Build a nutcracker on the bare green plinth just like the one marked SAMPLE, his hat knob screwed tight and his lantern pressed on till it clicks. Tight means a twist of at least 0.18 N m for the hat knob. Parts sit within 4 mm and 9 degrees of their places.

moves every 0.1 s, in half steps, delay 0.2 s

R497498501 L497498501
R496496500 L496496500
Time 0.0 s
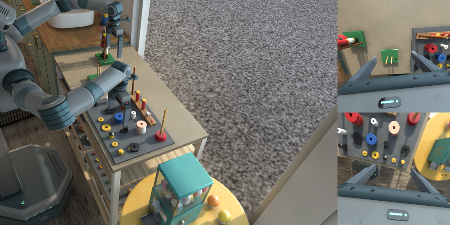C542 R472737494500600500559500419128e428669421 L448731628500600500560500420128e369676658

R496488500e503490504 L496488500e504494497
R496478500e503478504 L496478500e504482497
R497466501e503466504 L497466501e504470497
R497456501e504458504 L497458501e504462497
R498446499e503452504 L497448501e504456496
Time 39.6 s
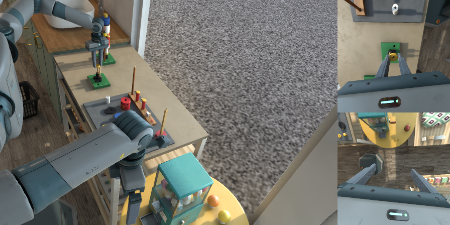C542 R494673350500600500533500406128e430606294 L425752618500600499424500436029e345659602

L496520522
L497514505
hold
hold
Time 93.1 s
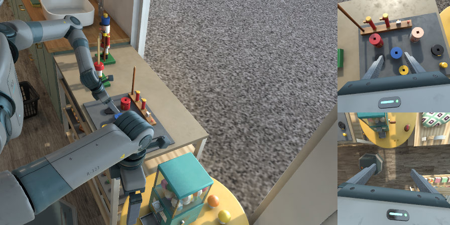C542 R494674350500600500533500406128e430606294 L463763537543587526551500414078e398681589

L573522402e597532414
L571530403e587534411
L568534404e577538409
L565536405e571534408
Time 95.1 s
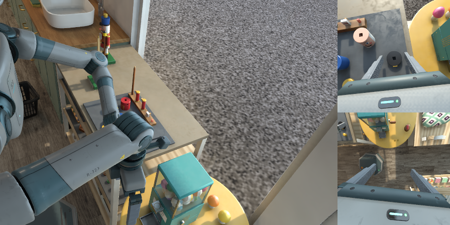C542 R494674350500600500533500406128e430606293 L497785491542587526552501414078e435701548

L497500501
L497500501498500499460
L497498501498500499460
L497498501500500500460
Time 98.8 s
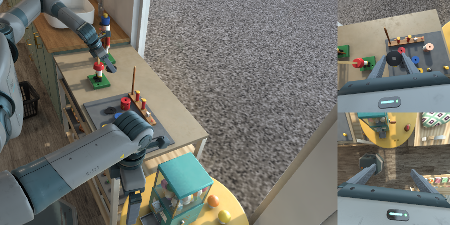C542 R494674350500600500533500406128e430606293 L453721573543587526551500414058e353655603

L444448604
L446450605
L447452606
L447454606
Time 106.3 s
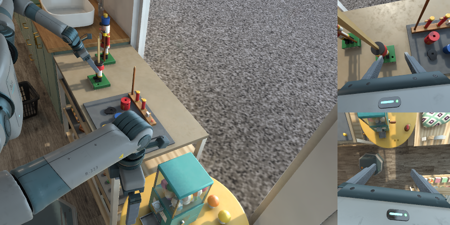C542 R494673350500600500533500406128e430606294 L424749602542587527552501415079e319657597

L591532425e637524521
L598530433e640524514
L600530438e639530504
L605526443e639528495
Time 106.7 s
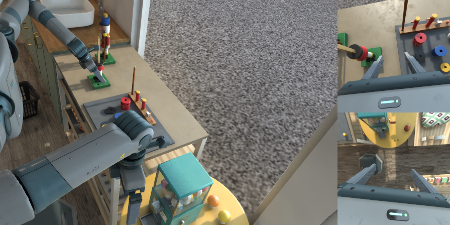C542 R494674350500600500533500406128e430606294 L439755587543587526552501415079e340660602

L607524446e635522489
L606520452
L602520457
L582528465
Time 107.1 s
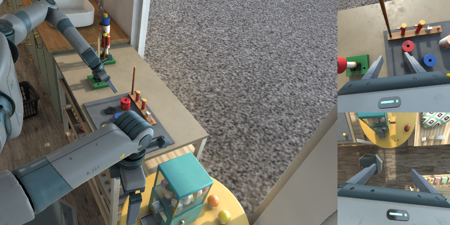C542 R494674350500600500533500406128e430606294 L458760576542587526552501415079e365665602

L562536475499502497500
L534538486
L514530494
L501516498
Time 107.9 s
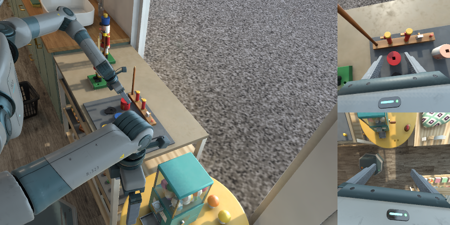C542 R494674350500600500533500406128e430606293 L476770569543587526551500414079e386673596

hold
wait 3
L497506501
L497516501
L497528501
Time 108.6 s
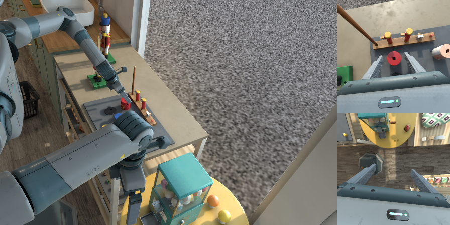C542 R494674350500600500533500406128e430606293 L476770569543587526551500414079e386673596

L497536501e513514493
L497540501
L497542501
L497534501
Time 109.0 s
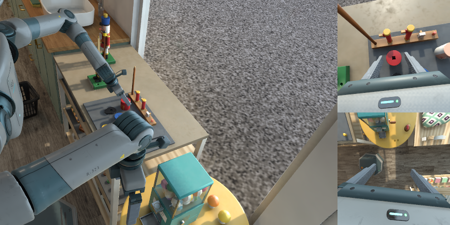C542 R494674350500600500533500406128e430606293 L476775569543587526551500414079e387675595

L498524499
L497514501
hold
hold
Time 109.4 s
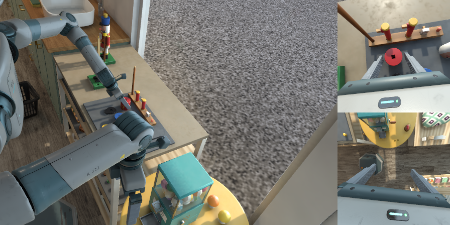C542 R494674350500600500533500406128e430606293 L476781569543587526552500414079e388678594

L498498499500500500460
L498498499500500500460
L498498499500500500460
L497498501500500500490
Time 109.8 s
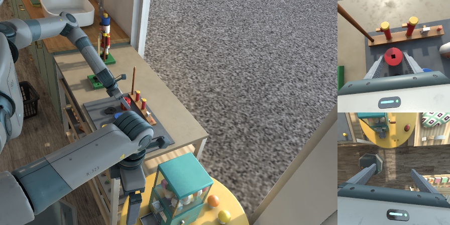C542 R494674350500600500533500406128e430606293 L476782569543587526551500414058e388679594

L497498501500500500490
L497498501500500500490
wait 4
L497488501
L496474503
L491450509
L483430516
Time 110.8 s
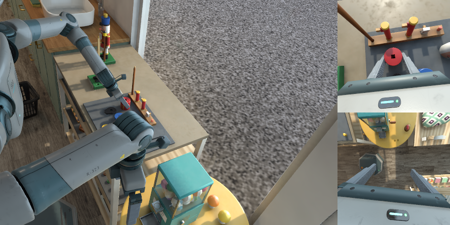C542 R494674350500600500533500406128e430606293 L476782569543587526551500414057e388678594

L470410530e452444525
L462398541e437434529
L455392549e427436526
L454392551e417444523
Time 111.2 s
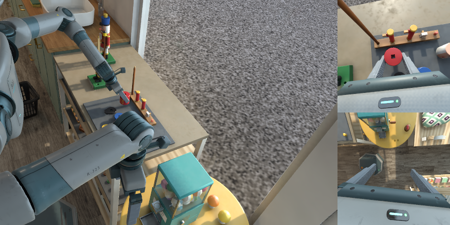C542 R494674350500600500533500406128e430606293 L474770572543587526551500414057e383672597

L454390551e415448518
L454392553e412450514
L454392553
L452392552
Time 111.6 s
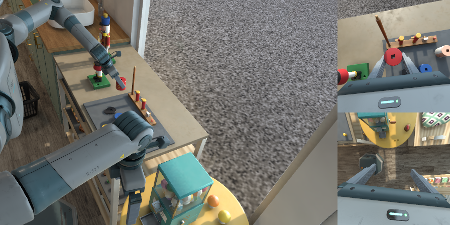C542 R494674350500600500533500406128e430606293 L466751581543587526551500414057e367661602

L452392552
L449394553
L449394553
L448394555
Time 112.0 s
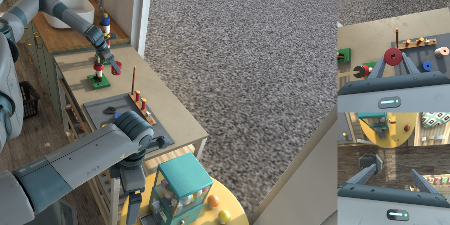C542 R494674350500600500533500406128e430606293 L457731591543587526551500414057e351654603

L447398556
L443402561
L437412567
L432422573
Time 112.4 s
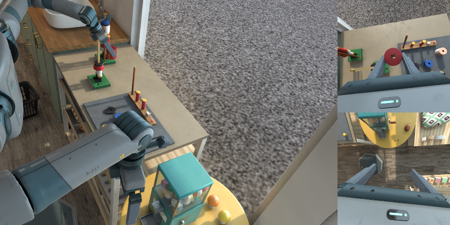C542 R494674350500600500533500406128e430606293 L448712601543587525551500414057e336652601

L427436580
L427450580
L436470571
Re503498504 L449486557e464518487
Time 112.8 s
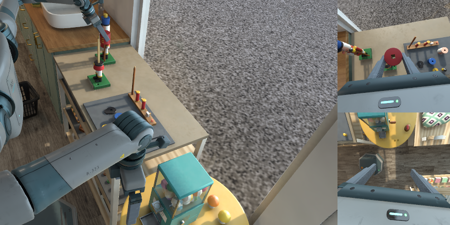C542 R494674350500600500533500406128e430606293 L436698614543587525551500414057e323653598

L467504535
L483516516
hold
L496506498
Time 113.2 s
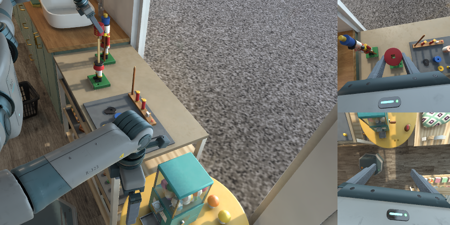C542 R494673350500600500533500406128e430606294 L427695625543587525551500414057e316655596

hold
hold
hold
hold
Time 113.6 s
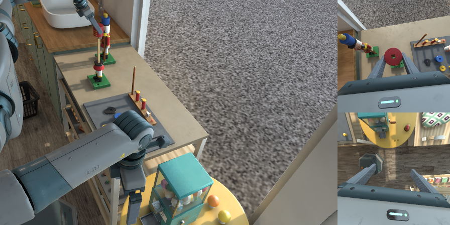C542 R494674350500600500533500406128e430606294 L426697625543587526551500414057e315656596

hold
L499498497
L500498496
hold
L499496497
hold
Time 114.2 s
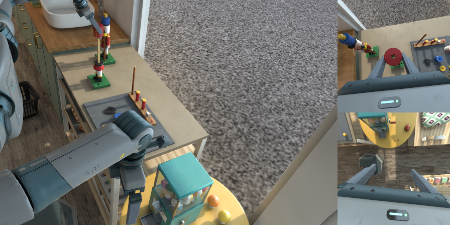C542 R494673350500600500533500406128e430606294 L426697625543587526551500414057e315656596

hold
L498500499
L498502499
L496506498
L496510498
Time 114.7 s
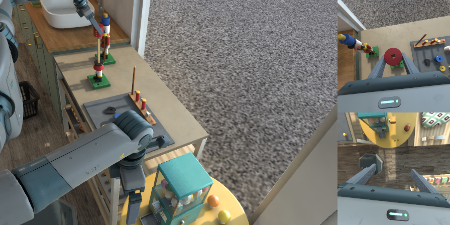C542 R494673350500600500533500406128e430606294 L426697625543587526551500414057e315656596

L496512498
L497512496
L499510497
L499510497
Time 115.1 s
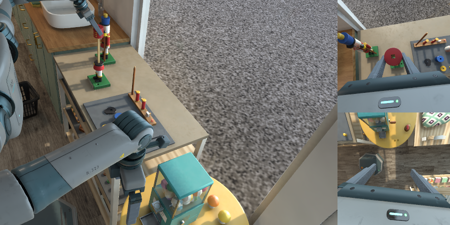C542 R494673350500600500533500406128e430606294 L426699625543587526552500414057e315656595

L498510499
L496510498
L496510498
L499508497
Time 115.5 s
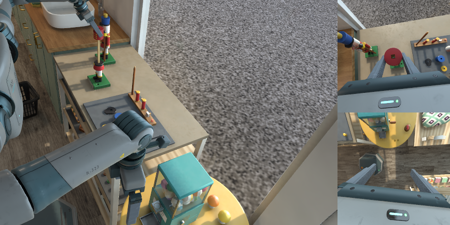C542 R494673350500600500533500406128e430606294 L426702625543587526551500414057e314656595

hold
hold
hold
L496508498
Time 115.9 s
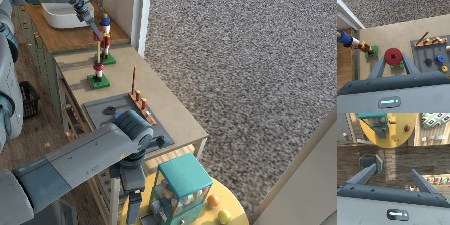C542 R494673350500600500533500406128e430606294 L426704625543587526551500414057e314656595

L496522498
L496546498
L498568499
L498588499
L498596499
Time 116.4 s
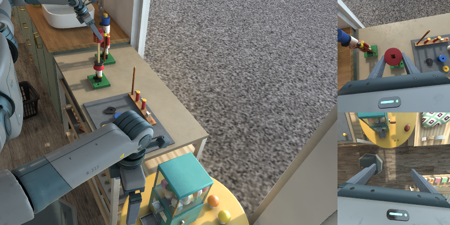C542 R494674350500600500533500406128e430606294 L426708625543587526551500414057e314656595

L499600497
L497600496
L496596498
L496586498
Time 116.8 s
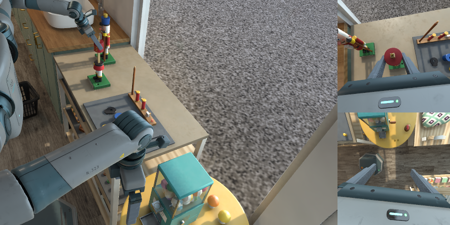C542 R494673350500600500533500406128e430606294 L427725625542587526551500414057e314657595

L497566496
L499544497
L496520498
hold
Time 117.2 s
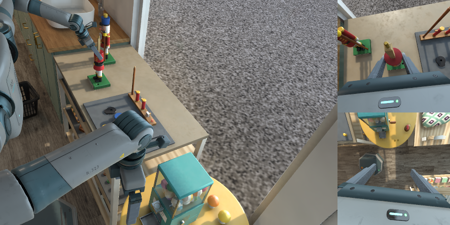C542 R494673350500600500533500406128e430606294 L426740625543587526551500414057e317657596

hold
L498500499500500500521
hold
hold
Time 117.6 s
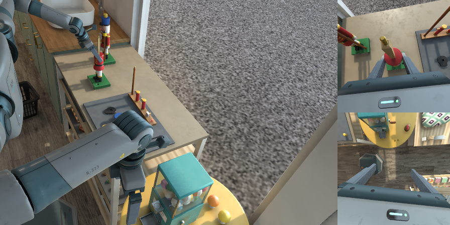C542 R494673350500600500533500406128e430606294 L426744625543587526551500414057e318657597

hold
L497496496
L494488495
L488476492
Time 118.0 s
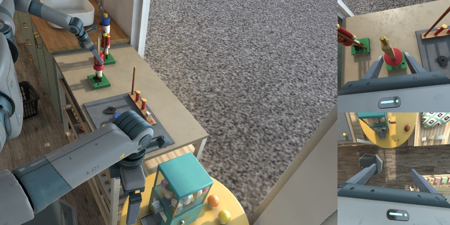C542 R494674350500600500533500406128e430606294 L426745625543587526551500414078e318657597

L476458481e467506486
L466440470499500502500e452510480
L454428448498500504500
L453426429497500505497
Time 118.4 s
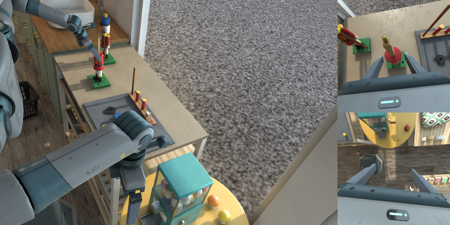C542 R494674350500600500533500406128e430606294 L424740623542587526552500414078e315657596

L470442411495500506500
L499462399495500506500
L533488394496500507500
L555508394497500505500
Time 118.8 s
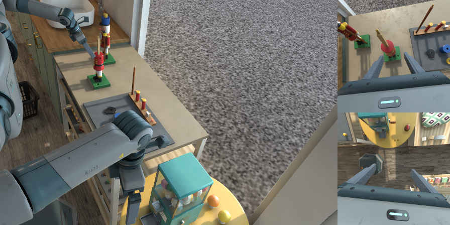C542 R494673350500600500533500406128e430606294 L417728610540588524552500414075e306658591

L569520393497500505500
L571522394496500504497
L571520394
Re500498500 L569520393496500503500e640484528
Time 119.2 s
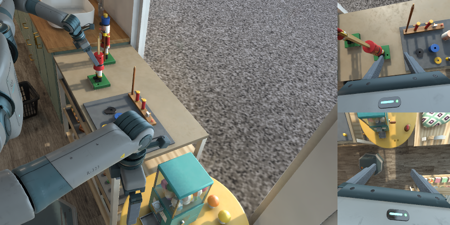C542 R494674350500600500533500406128e430606294 L426729594537590523552501415075e319656597

L569522393496502503500
L568524395498502504500
L563534395497500505500
L557544394e657508489
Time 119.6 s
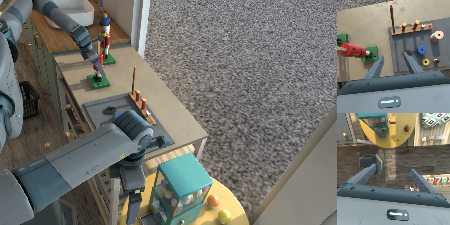C542 R494673350500600500533500406128e430606294 L441733572535591521552500414072e344654602

L549554397496500503500
L539564399496502503497
L528576404
L519584409496500503500e611556461
